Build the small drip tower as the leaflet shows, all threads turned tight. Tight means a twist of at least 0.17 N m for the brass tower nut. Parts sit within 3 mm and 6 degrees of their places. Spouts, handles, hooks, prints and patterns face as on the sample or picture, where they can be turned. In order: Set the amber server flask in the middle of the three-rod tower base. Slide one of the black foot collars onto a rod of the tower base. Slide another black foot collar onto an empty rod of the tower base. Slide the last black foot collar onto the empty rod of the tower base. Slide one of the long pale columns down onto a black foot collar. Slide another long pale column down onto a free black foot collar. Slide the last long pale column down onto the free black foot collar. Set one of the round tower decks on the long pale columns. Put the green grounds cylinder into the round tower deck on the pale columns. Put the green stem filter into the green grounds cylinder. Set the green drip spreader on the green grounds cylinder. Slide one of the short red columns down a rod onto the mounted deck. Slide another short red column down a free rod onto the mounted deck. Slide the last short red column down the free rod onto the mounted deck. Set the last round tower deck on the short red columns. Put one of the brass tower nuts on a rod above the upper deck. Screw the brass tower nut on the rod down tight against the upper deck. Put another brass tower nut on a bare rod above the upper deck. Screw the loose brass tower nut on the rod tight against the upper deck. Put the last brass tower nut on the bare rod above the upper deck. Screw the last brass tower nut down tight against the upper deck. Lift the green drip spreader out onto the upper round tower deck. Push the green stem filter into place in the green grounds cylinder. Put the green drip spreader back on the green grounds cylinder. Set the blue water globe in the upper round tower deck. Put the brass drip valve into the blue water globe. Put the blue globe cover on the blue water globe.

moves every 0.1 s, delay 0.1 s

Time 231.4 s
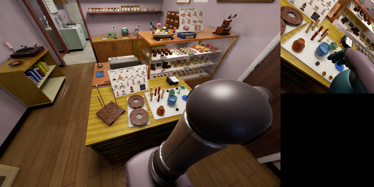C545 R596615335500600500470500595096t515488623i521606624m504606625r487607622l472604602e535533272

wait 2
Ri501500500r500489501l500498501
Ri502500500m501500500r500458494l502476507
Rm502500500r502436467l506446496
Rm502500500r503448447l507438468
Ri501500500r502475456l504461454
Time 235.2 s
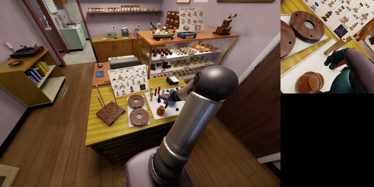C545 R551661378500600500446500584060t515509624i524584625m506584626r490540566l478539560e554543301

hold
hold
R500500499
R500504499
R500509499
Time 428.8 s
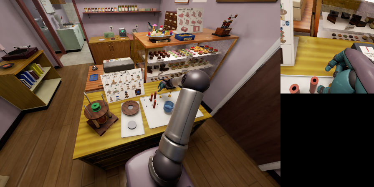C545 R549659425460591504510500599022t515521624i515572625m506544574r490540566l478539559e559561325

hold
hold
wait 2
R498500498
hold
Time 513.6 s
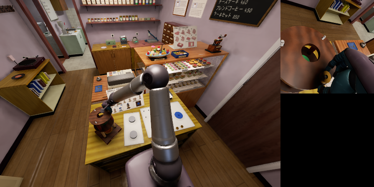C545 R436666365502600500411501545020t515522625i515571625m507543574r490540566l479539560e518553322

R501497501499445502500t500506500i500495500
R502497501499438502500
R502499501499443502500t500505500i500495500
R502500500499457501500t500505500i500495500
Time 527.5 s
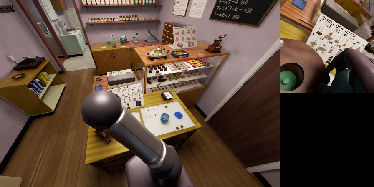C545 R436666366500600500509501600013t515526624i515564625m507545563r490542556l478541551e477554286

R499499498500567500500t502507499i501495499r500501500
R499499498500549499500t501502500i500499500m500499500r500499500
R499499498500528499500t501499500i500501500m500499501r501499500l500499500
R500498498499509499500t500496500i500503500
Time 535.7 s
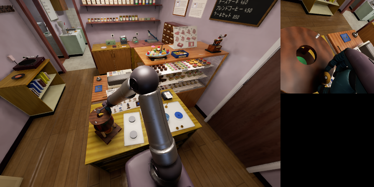C545 R436666365501600500421501561021t515522624i515572625m506543574r490540566l478539560e507549313

R501498500499461501500
R501498500499455501500
R501498500499448501500
R502497501499440501500
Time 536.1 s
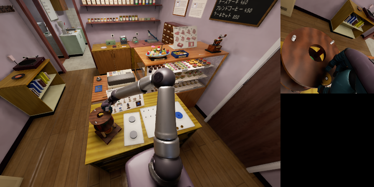C545 R435666364501600500401501512021t515522624i515572625m506543574r490540566l478539560e534569339

R502498501499441501500
R502500500499455502500
R502501499499474501500
hold
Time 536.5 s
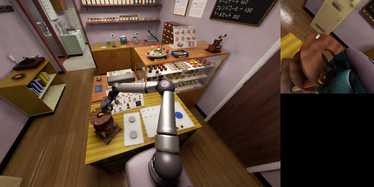C545 R435666365500600500409500460021t515522624i515572625m506543574r490540566l478539560e539589349

hold
R501500498500499500500
hold
hold
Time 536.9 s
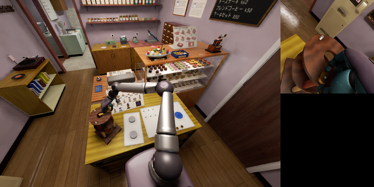C545 R436666365500600500411500454021t515522624i515572625m506543574r490540566l478539560e539592350

hold
R501499499
hold
R500499499
Rt500505500i500497500
hold
Ri500497500
Rt500499500i500497500
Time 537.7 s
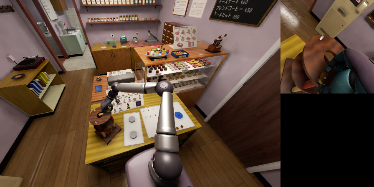C545 R435666365500600500411500454017t515525624i515570625m506543574r490540566l478539560e538592350

Rt500499500i500497500
Ri500497500
Ri500497500
Ri500497500
Ri500497500
Rt500501500i499500500
Rt500506499i500496499m500500499r500500499l501500499
Rt500507499m500500497r500500497l501500497
R501499500500505500500i501495499
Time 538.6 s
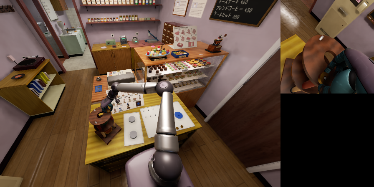C545 R435666365500600500411500454015t515525624i515565625m506543574r490540566l479539559e538592350

R501499500500516500500i501495499m500500497r500500497
R501499499500530500500m500500497r500500497l500500498
R501499499501544500500t501506499m500500497l500500498
R501500499501552500500m500500497r500501498l500500498
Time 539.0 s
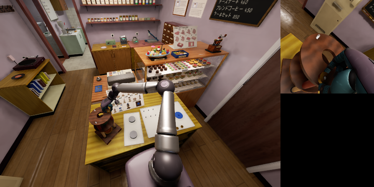C545 R435666365500600500405500468013t515526624i516565625m507544570r490540562l479539556e540587348

R501500499501554500500
R501500499500551500500
R501499499500545501500m500501499r500501499l500501499e432439438
R501499499500539501500e431455438
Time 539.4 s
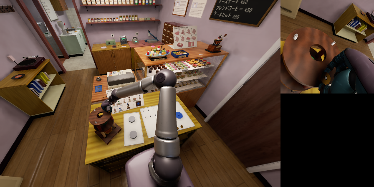C545 R435666365501600500406501534013t514526624i516565625m507544567r490541560l479540555e523558329

R501499499501536500500e431468438
R501499499501534500500
R501499499501533500500
R501499499501533500500e439496443
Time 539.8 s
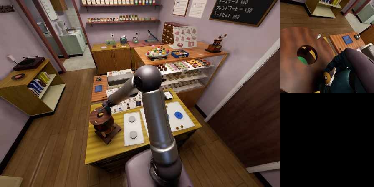C545 R435666365500600499425500566013t514526624i516565625m507544567r490541559l479540554e507549314

R500499499500536499500
R500499500500540499500
R500499500501543499500t503505499
R500499499501543499500
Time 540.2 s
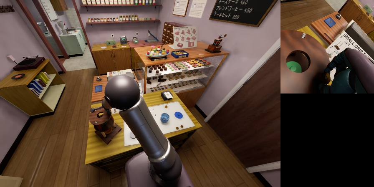C545 R436666365499600499457501590013t514526624i516565625m507545567r490541559l479540554e489549296

R500499499501541499500
R500499499501539499500
R501500499500537499500t502505499i500496499
R501499498500535499500t502504499i500497499
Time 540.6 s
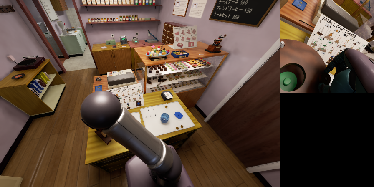C545 R436666366499600500505500600013t515526624i516565625m507545567r490541559l479540554e477554286

R501500498500533499500t502505499
R502500498500531499500i500496499
R502500498500528499500t500503499m500499501l500500501
R502500498500526500500t500502500i500497500r500500501
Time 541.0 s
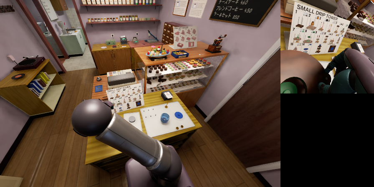C545 R436666365500600500543500590012t516527624i516565625m507545567r490541559l479540554e470559284

R502500498500525500500t500501500i500498500m500500501r500500501
R502500498500522500500t500499500i500500499m500501499r500500499l500500499
R502499498499509500500t500497500i500502499r500500499l500500499
R501498499499493500500t500496500i500503500
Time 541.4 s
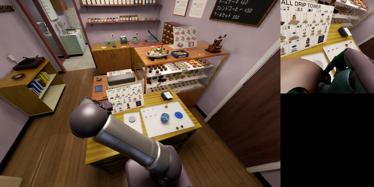C545 R436666365500600501568500574013t516527624i515566626m507544567r490541560l478540555e466564285

R501497500500469500500i500502500
R502497500500449500500
R502498499500436500500i500502500m500499503r500500502l500500502
R502499499500431500500m500499505r500499505l501499504
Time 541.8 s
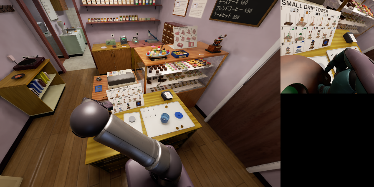C545 R436666365500600500548500588019t516523624i515569625m507545567r490541559l478540554e469560284

R501499498500436501500t500499500m500500505
R501500498500443501500t499499500m499500504r500499504l501499503
R501500498500450501500m499500503l500500502
R501500499501457501500r500500502
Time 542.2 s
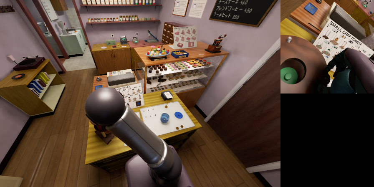C545 R436666365501600499476501597020t516523624i515571625m507544572r490540564l479539558e482551290

R501499500501465501500l500500501
R501499500499474503500
R502499500496484506500
R503500501492490509500i499501500
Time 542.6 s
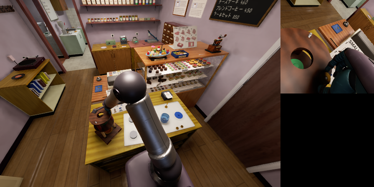C545 R435666365501600500436501577020t515522624i516571625m506544574r490540566l479539559e498548305

R504501501489493511500e558518552
R504501502487492512500
R503501502486492514500
R503501502484491514500
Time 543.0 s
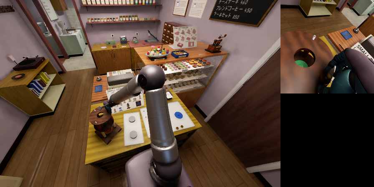C545 R435666365490599489428501569020t515522624i515572625m506544574r490540566l479539559e516553322

R503501503483491515500
R503501503482491514500
R502501503482491514500
R502502502482491513500
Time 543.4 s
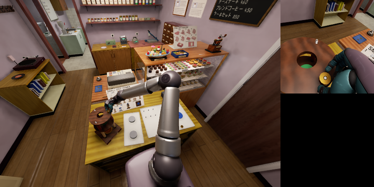C545 R435666365477593470421500561021t515522624i515572625m506544574r490540566l479539559e541572340

R502502502482491513500i500499500
R502502502481491512500
R502502502481491511500
R501502502481491511500
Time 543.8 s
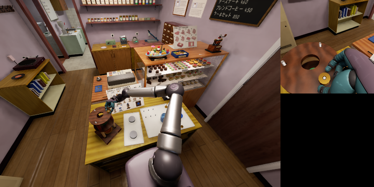C545 R435666366468578446414500552020t515522624i515571625m506544574r490540566l479539559e555602350

R501502502481491511500
R501502501482491510500
R500502501485492508500
R500502500488494505500
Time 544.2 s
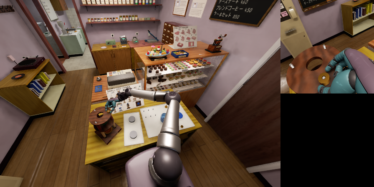C545 R436666366466562430410500543020t515522624i515571625m506544574r490540566l479539559e555616351

hold
hold
hold
hold
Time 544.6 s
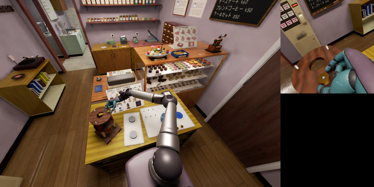C545 R436667366467553422408500539020t515522624i515571625m506544574r490540566l479539559e553623352

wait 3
R500499499
hold
hold
R500500499500497500500
R500500499500494500500
R500499499500491500500
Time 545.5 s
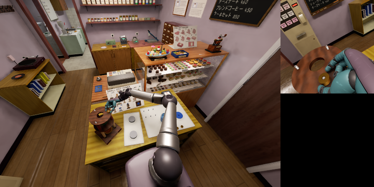C545 R435667366468553422408500538020t515522624i515571625m506544574r490540566l479539559e552623352

R500499499500491501500
R500499499500493501500
hold
hold
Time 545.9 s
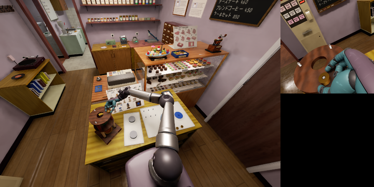C545 R436667366475553419404500529020t515522624i515571625m506544574r490540566l479539559e548624353

hold
hold
Rt500504500i500495500
hold
Rt500504500i500495500
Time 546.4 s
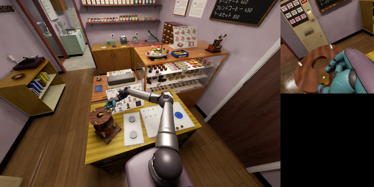C545 R436667366476553418404500528018t515524624i515570625m506544574r490540566l479539559e547624354

Rt500504500i500495500
Rt500499500i500495500
Ri500495500
Rt500508498i501492498
Rt502526492i504477490m500500498r500500498l500500498
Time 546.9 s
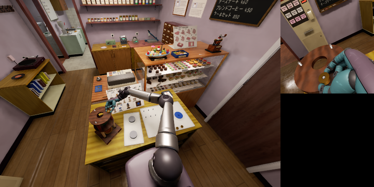C545 R436667366476553418404500528015t515524624i515564626m506544574r490540566l479539559e547624354

Rt504540483i507464480m500500497r500500497
Rt505542480i508461477l501500497
Rm500500497r500500497
Rm500500497r500500497l501501498
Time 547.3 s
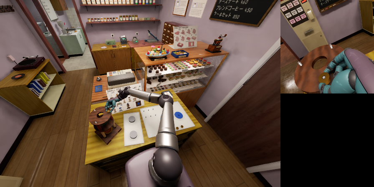C545 R436667366476553418404500528010t515528624i516563625m506544571r491540563l479539557e547624354

Rm500500497l500500498
Rm500500497r500500497l500500498
Rm500500497l500500498
Rm500500497r499500497l500501498
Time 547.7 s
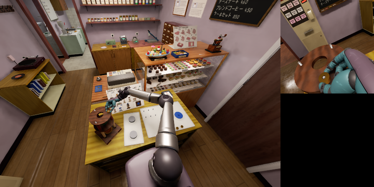C545 R436667366476553418404500528010t515528624i516563625m506544567r491540560l479540554e547624354

R501499499500501500500
R501499499500505500500t506541480i508461478m500500497r500501498l500501498
R502499499500509500500
R503499498500513500500
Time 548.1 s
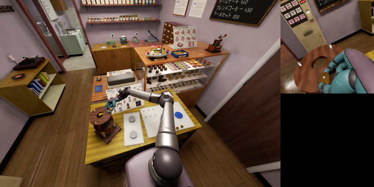C545 R436667366474553419405500530010t515528624i516563625m506544564r490541557l478541552e548624353

R503499498500515500500m500501499r499501499l500501499
R503499498500515500500
R503499498500515500500
R503499498501515500500r500502499
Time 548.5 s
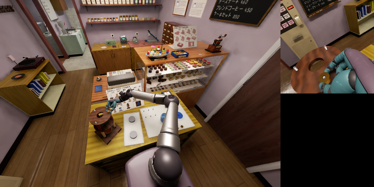C545 R436667366461553424411500546011t515528624i515563625m506545562r490542556l478542551e555622352

R503499498500515500500
R503499498500515500500
R503499498500515500500
R503499498500515500500
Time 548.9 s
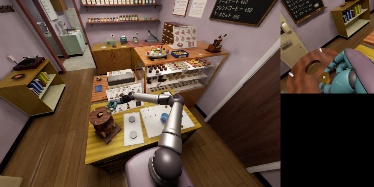C545 R436667366447553433422500562011t515528624i515563625m506545562r490543556l478542551e564618349

R502499497501514500500
R502499498500510500500
R501499498500506500500
hold
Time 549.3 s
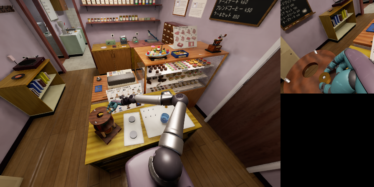C545 R436667365439553441430500572011t514528624i515563625m506545562r490543556l478542551e567615347

hold
hold
R501500499500504500500
R502500498500508500500
R502499498501512500500
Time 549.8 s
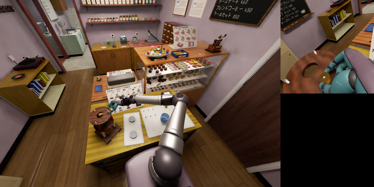C545 R436667365438553442432500573011t514528624i515563625m506545562r490543556l478542551e567613347

R502499498501513500500
R502499498500513500500
R502500497500513500500
R502500497500513500500
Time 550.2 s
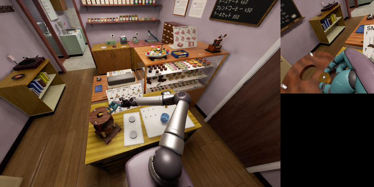C545 R436667365430553452443500582011t514529624i515563625m506545562r490543556l478542551e568608346

R502500497501513500500
R502499497500512500500
R501499498500512500500
R501500498
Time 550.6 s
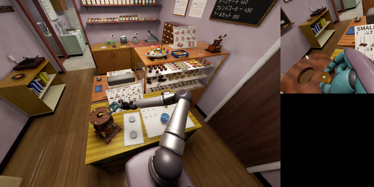C545 R436667365425553461454500589010t514529624i515564625m506545562r490543556l478542551e568604345

R501500499500505500500
hold
hold
hold
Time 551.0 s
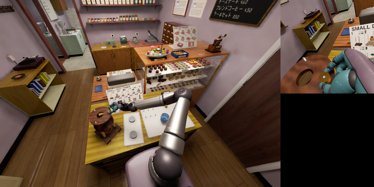C545 R436667365422553466460500592010t514529624i515564625m506545562r490543556l478542551e566601345

R501499498500505500500
R501499498500510500500
R501499497501514500500e485480501
R501499497501515500500
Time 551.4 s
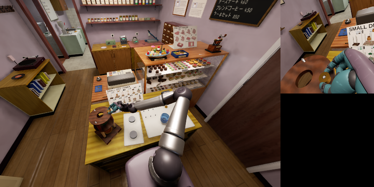C545 R436667365420553473468501595010t514529624i515564625m506545562r490543556l478542551e564598345

R501500497501515500500t508540480
R501500497500514500500
R501500497500510500500
hold
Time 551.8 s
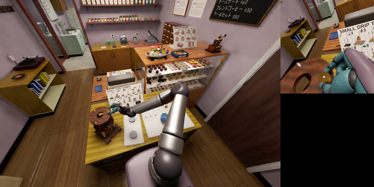C545 R436667365416553485482500598010t514529624i516564625m506545562r490543556l478542551e560593346

hold
hold
R501499499500501500500
hold
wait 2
